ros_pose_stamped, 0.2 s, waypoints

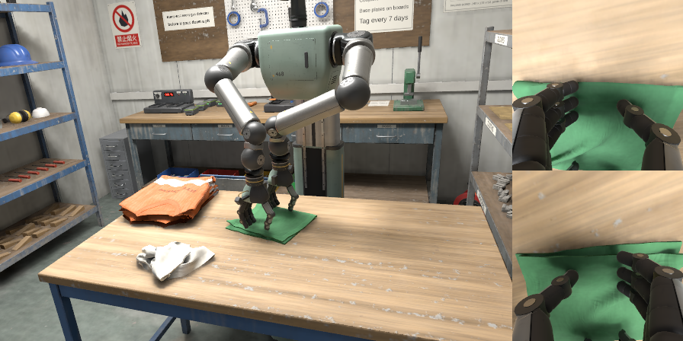R 549 34 837, 0 -1 -100, -10 -100 1, 51, tips 0 -35 145, 23 33 147, 0 34 147, -23 34 147. L 385 46 835, 0 -2 -100, 8 100 -2, 51, tips 0 35 145, 23 -33 147, 0 -33 147, -23 -33 147. Base. Camera 1580 654 1449, -81 -48 -33, -48 87 -8
right_pose: {position: {x: 0.5487, y: 0.0335, z: 0.8374}, orientation: {x: 0.999, y: -0.048, z: -0.001, w: 0.005}}
right_gripper: {position: 0.0510}
right_thumb: {thumb_x: 0.0000, thumb_y: -0.0351, thumb_z: 0.1452}
right_index: {index_x: 0.0230, index_y: 0.0334, index_z: 0.1466}
right_middle: {middle_x: 0.0000, middle_y: 0.0336, middle_z: 0.1466}
right_ring: {ring_x: -0.0230, ring_y: 0.0335, ring_z: 0.1469}
left_pose: {position: {x: 0.3853, y: 0.0458, z: 0.8353}, orientation: {x: -0.042, y: -0.999, z: 0.010, w: 0.001}}
left_gripper: {position: 0.0509}
left_thumb: {thumb_x: 0.0000, thumb_y: 0.0353, thumb_z: 0.1454}
left_index: {index_x: 0.0230, index_y: -0.0334, index_z: 0.1468}
left_middle: {middle_x: 0.0000, middle_y: -0.0333, middle_z: 0.1468}
left_ring: {ring_x: -0.0230, ring_y: -0.0334, ring_z: 0.1466}
base: {forward: 0.0000, left: 0.0000, turn_left: 0.000}

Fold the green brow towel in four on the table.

right_pose: {position: {x: 0.5498, y: 0.0314, z: 0.8244}, orientation: {x: 0.999, y: -0.049, z: 0.000, w: 0.005}}
right_gripper: {position: 0.0507}
right_thumb: {thumb_x: 0.0000, thumb_y: -0.0352, thumb_z: 0.1451}
right_index: {index_x: 0.0230, index_y: 0.0331, index_z: 0.1466}
right_middle: {middle_x: 0.0000, middle_y: 0.0339, middle_z: 0.1465}
right_ring: {ring_x: -0.0230, ring_y: 0.0338, ring_z: 0.1468}
left_pose: {position: {x: 0.3855, y: 0.0456, z: 0.8235}, orientation: {x: -0.042, y: -0.999, z: 0.010, w: 0.000}}
left_gripper: {position: 0.0503}
left_thumb: {thumb_x: 0.0000, thumb_y: 0.0351, thumb_z: 0.1453}
left_index: {index_x: 0.0230, index_y: -0.0330, index_z: 0.1468}
left_middle: {middle_x: 0.0000, middle_y: -0.0330, middle_z: 0.1468}
left_ring: {ring_x: -0.0230, ring_y: -0.0330, ring_z: 0.1466}
